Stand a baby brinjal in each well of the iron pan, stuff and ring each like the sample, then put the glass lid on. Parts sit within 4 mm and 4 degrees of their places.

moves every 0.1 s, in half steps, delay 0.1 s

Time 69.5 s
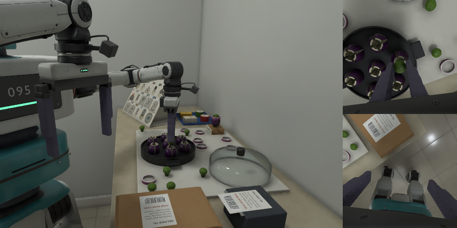C517 R453554367500600500448500414128e424505300 L502589458500600500490500401027e454536514

L500518500
L500524500
L498526501
L500522500
L500516500500500500509
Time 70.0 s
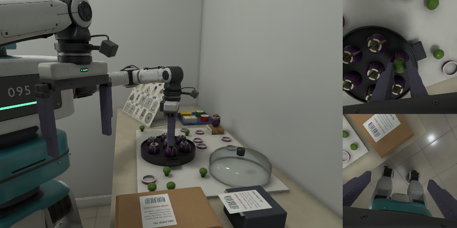C517 R453554367500600500449500414128e424505300 L502594458500600500490500401027e453536515

L500510500
L500506500
hold
hold
hold
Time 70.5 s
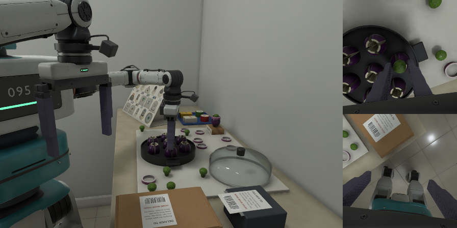C517 R453554367500600500449500414128e424505300 L502596458500600500490500401036e453536515

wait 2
L500486500
L503472497499500498503
L514466488500498497500
L527468476502494496500
L551484455502488490500
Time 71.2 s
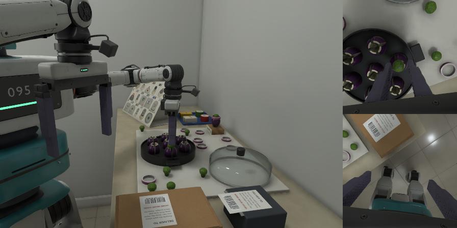C517 R453554367500600500448500414128e424505300 L505590456502600500492500400039e457535513

L574504436501480483500
L583518428501478480500
L586522428500478479500
L577520436500480482500
L562518446500484484500e549486455
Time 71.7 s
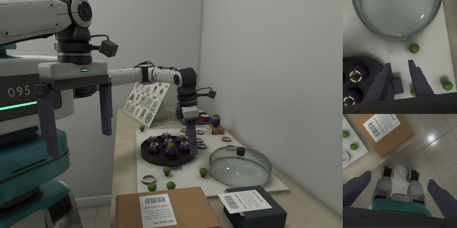C517 R453554367500600500449500414128e424505300 L526593437518598503511501401039e477530500

L545514461499492490500e533488468
L529508475498496494500e522492476
L515504490
hold
L500500500
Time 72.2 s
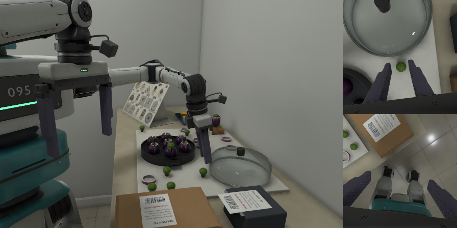C517 R453554367500600500449500414128e424505300 L533595431522597503516500401039e482528495

hold
L500502500
L500514500
L499528498502500499497
L499538498
L499540498500502500500
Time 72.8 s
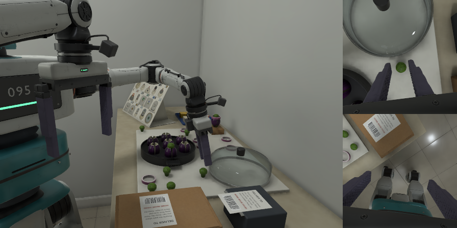C517 R453554367500600500449500414128e424505300 L533599431523597504516500401039e483529494

L498536501
L498528501500500500497
L500516500
L500508500500500500497
hold
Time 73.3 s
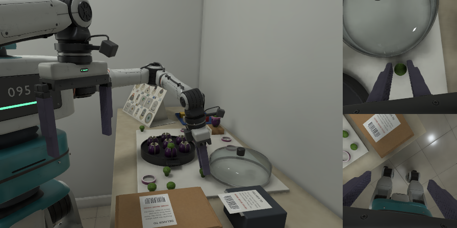C517 R453554367500600500448500414128e424505300 L533607431523597504515500401030e483530494

L500500500500500500497
hold
hold
hold
L502498499500500500497
L500486500500500500496
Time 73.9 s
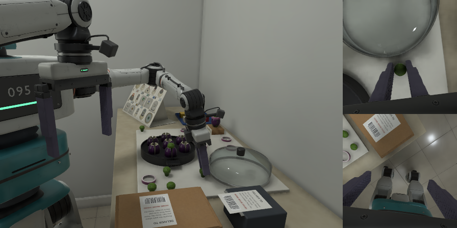C517 R453554367500600500449500414128e424505300 L533607431522597504515500401027e483530494

L500470503500498500508
L495452512500496500500
L488438529500492500500
L477438559498486501500
L467450587500480503500
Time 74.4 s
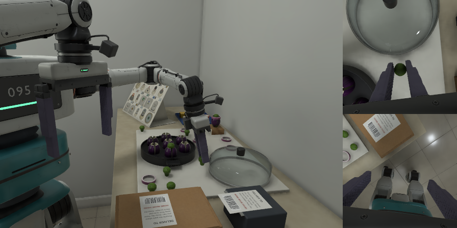C517 R453554367500600500449500414128e424505300 L531594438523597504522499402027e477529500

L460468603501478502500
L458482610503480500500
L462490599501482502500
L467494584501484502500e432524532
L477498559e449526520
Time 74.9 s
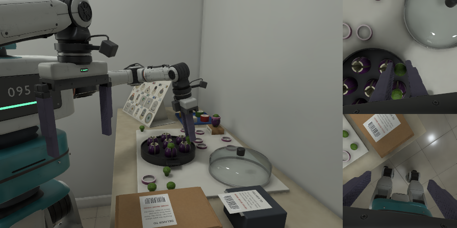C517 R453554367500600500448500414128e424505300 L520588465521597508539499408027e455535514

L485500537e469514511
L494500518500498500500
hold
hold
L500500500
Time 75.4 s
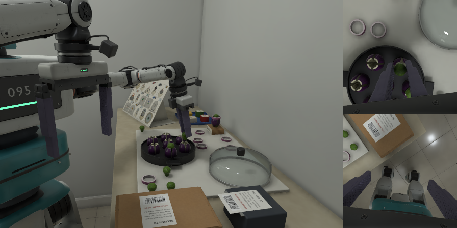C517 R453554367500600500448500414128e424505300 L518588470521597509541500409027e451537515

L500502500
L500508500
L499516498
L499524498
L500526500
L500522500
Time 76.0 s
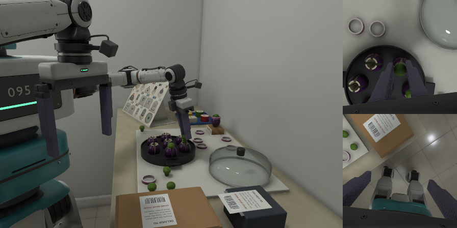C517 R453554367500600500449500414128e424505300 L518592470521597509541500409027e450537515

L500518500500500500510
L500510500500500500509
L500504500
L500502500
hold
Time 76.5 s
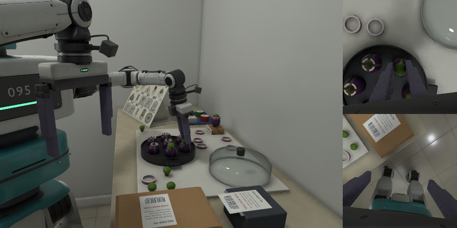C517 R453554367500600500449500414128e424505300 L518596470521597509541500409036e450537516

hold
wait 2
L500488500
L501474502500500500503
L502464514503498500500
L502464533503492500500
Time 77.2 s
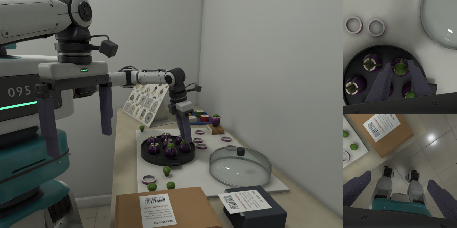C517 R453554367500600500449500414128e424505300 L518592471521597509541500409036e450537516

L507478563504478499500e481512506
L509496590506466498500
L510508603509458495500
L508514607510456494500
L508514607510456494500e478506506
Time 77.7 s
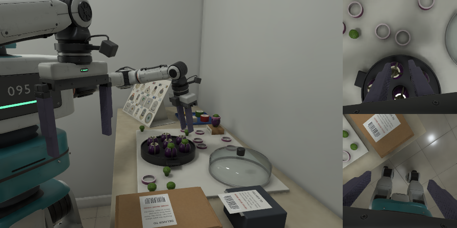C517 R453554367500600500449500414128e424504300 L521589492519596520565503424039e444538517

L508514607512456492500e484510503
L508514604512456490500
L508514601511458488500
L506512590509468489500
L506510574508478491500
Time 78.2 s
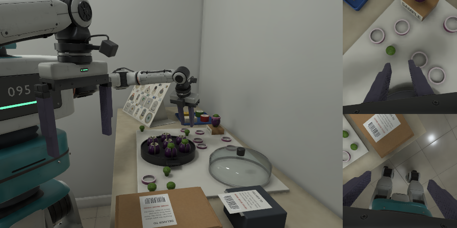C517 R453554367500600500448500414128e424504300 L523593521515592536590502456039e440539518

L505508554505486496500
L503506534
L503502516502500499500e497508500
hold
hold
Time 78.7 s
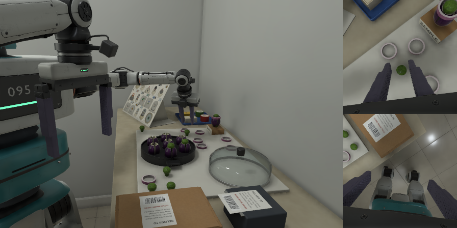C517 R453554367500600500448500414128e424505300 L524595532515591539593500464039e440540518

hold
L502514499
L502528499500500500497
L500538500
L500540500
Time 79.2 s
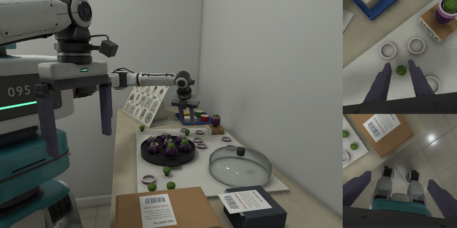C517 R453554367500600500449500414128e424505300 L524599531515591540593500464039e440539518

L500536500
L500528500500500500497
L500518500
L499508498500500500497
hold
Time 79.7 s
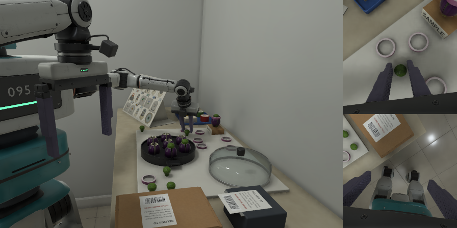C517 R453554367500600500449500414128e424505300 L524607532515591540593501464030e440539518

L500500500500500500497
hold
hold
L500500500500500500497
L500498500
L502486499
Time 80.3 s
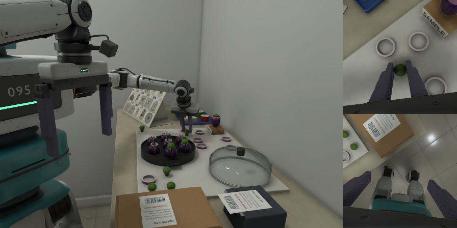C517 R453554367500600500449500414128e424505300 L524607531515591540593501464027e440539518

L500470497e497508500
L497452487500504500500
L495438470499508498500
L486440438500514500500
L481450408500518500500
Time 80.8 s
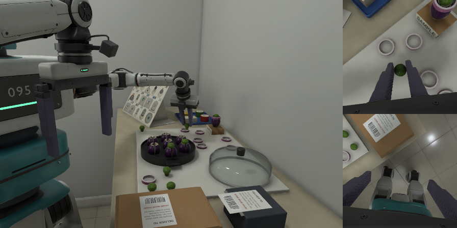C517 R453554367500600500449500414128e424505300 L522593524518591538591500458027e438539518

L480466391498520501500e504504499
L477482385498522501500e513504497
L478492392500520500500e522496494
L481496408501514502500e526496496
L488498434498508501500
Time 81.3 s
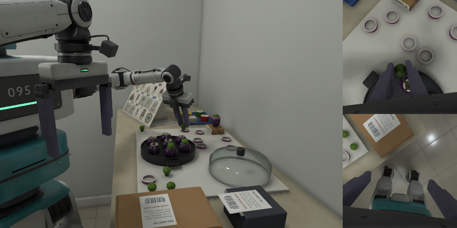C517 R453554367500600500449500414128e424505300 L516588495525590536582500443027e441539518

L492500457498504501500
L496502480
hold
hold
L500500500
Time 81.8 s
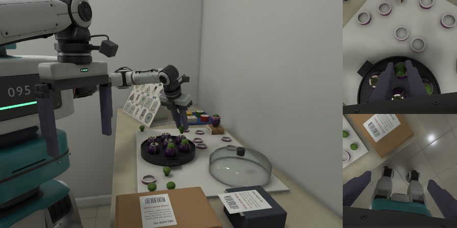C517 R453554367500600500449500414128e424505300 L515588490525590535581500441027e444538517

hold
L500508500
L500518500
L499524498
L499526498
L500522500
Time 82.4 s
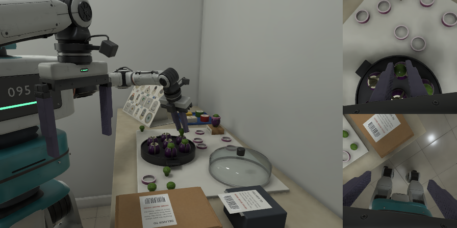C517 R453554367500600500449500414128e424505300 L515592490525590535581500441027e444538517

L500516500500500500509
L500510500
L502506499
hold
L500500500
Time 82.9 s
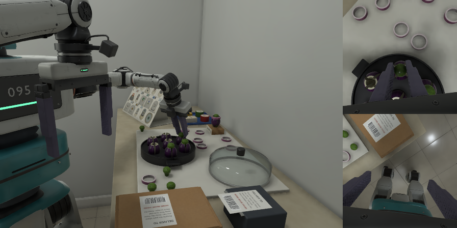C517 R453554367500600500448500414128e424505300 L515595489525590535581500441032e444538517

hold
hold
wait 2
L500484500
L499468496498500501503
L493462477497500503500
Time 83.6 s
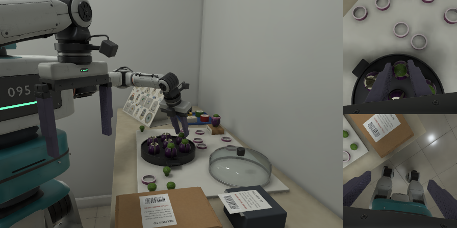C517 R453554367500600500449500414128e424505300 L515593489525591534581500441036e444538517

L487464451493500504500e528502492
L478478416487500509500e548500485
L470496389481500514500
L466508376478500517500
L467510373476500518500
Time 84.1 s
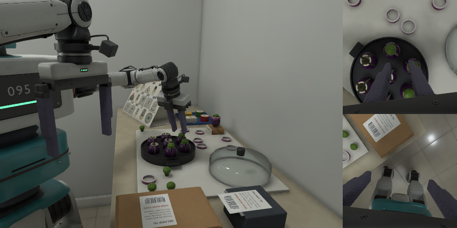C517 R453554367500600500449500414128e424504300 L509587469517596523581500441039e457535513

L465510374474500519500
L466512376475500517500
L470520391478500514500
L475528410482500513500
L484532442
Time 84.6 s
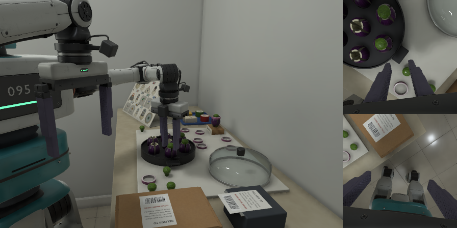C517 R453554367500600500449500414128e424504300 L500591437503600504581500441039e473529504

L492530472494498502500
L498518491
L499506498498500501500
L500502500
hold
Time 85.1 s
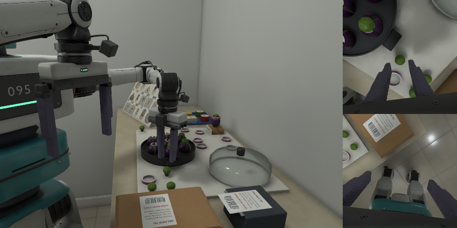C517 R453554367500600500449500414128e424504300 L499596431500600500581500441039e474529502

L501502502
L501514502
L500528500500500500497
L502536499
L500540500
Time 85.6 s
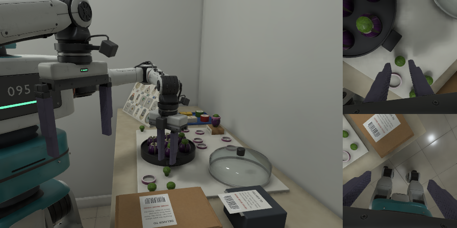C517 R453554367500600500449500414128e424504300 L499600431500600500581501441039e475530502

L500536500
L500528500499500498497
L500516500
L500508500500500500497
hold
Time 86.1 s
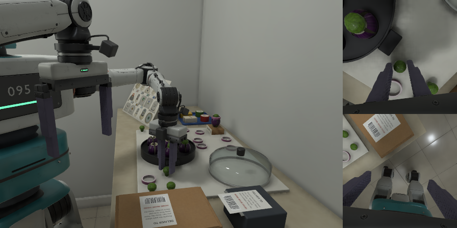C517 R453554367500600500449500414128e424504300 L499608431500600500581500441031e475531502

L500502500500500500497
L500500500
L500500500500500500497
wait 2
L500498500
L500486500
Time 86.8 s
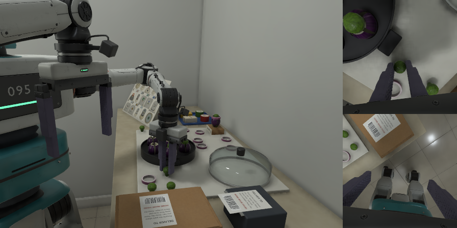C517 R453554367500600500449500414128e424504300 L499608431500600500581500441027e475531502

L498470501
L500444506500498500500
L500424516500494500500
L500418537500488500500
L501424560500486500500
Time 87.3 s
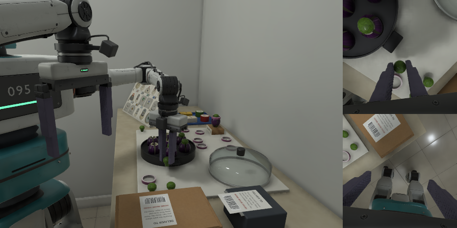C517 R453554367500600500449500414128e424504300 L499594434500600500583500444027e470530505

L501442587500484500500e436522537
L501464608501482502500e422536541
L500484616501482502500e416540538
L502500615501484502500e420530530
L501514602503486500500e423510524
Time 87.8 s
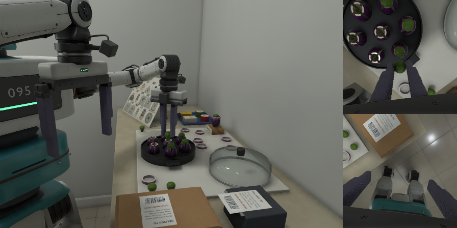C517 R453554367500600500449500414128e424505300 L499583460500600499591499458027e449538516

L500522582503490500500e438492517
L500526552503494500500e455482512
L501526526e478482506
L502516509e490488504
hold
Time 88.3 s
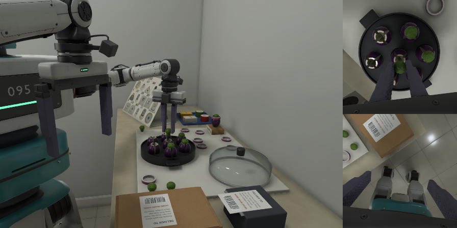C517 R453554367500600500448500414128e424505300 L499589476500600500593500464027e439535519

hold
L500500500
L500502500
L500510500
L500518500
L500524500
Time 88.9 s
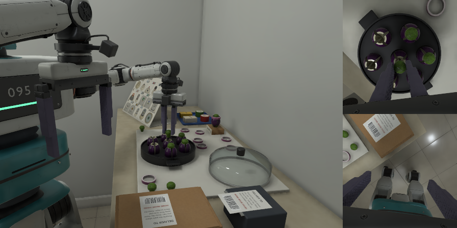C517 R453554367500600500449500414128e424505300 L500590476500600500593500464027e439535519

L500526500
L500522500
L500516500500500500509
L500510500
L500506500
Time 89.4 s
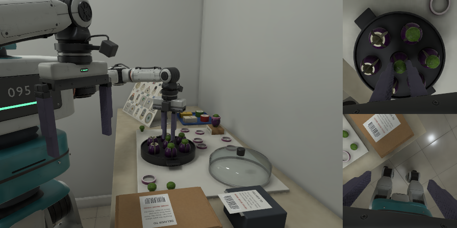C517 R453554367500600500449500414128e424505300 L500596476500600500593500464027e438535519

hold
hold
hold
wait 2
L500486500
L500472497500500500503
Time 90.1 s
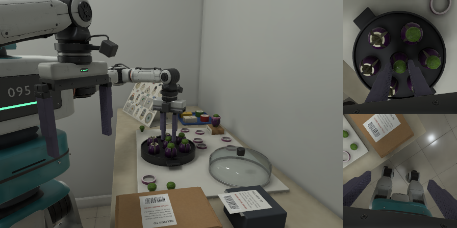C517 R453554367500600500449500414128e424505300 L499595476500600500593500464036e438535519

L501462480500504497500
L503462458500510497500
L507476425503522495500
L510494399506534492500
L511504387508542491500
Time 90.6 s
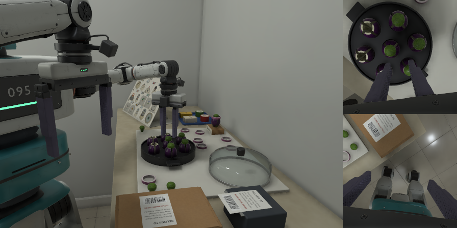C517 R453554367500600500449500414128e424505300 L501588460505600502586497449039e450533516

L508508384508544491500
L510510383508542491500
L510510383508542491500
L510510383509542492500e604488413
L508510387509540492500e595484405
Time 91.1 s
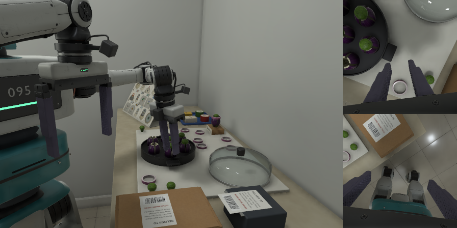C517 R453554367500600500449500414128e424504300 L503591428515599508558497419039e480530497

L507510398508534493500
L506512415506526495500
L503516445503514497500
L502520472
L501514489
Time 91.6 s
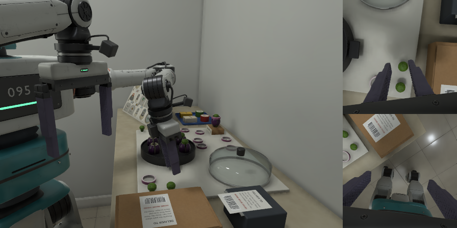C517 R453554367500600500449500414128e424505300 L504595409521597510541500409039e494529477

hold
hold
L500498500500502500500
hold
L500500500
L500502500
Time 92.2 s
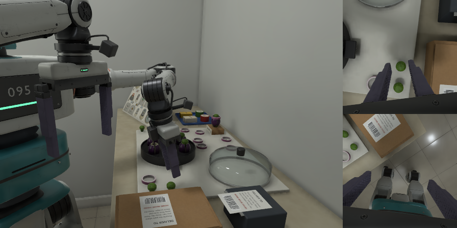C517 R453554367500600500449500414128e424505300 L504595408521597509540500408039e494529477

L500514500
L501528502500500500497
L500538500
L500542500
L500536500
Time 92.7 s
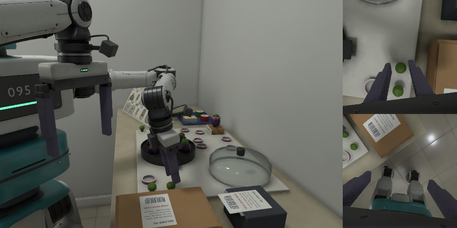C517 R453554367500600500448500414128e424505300 L504603408520597509540500409036e494532477

L500526500500500500497
L500516500
L500510500499500498497
hold
L500500500500500500497
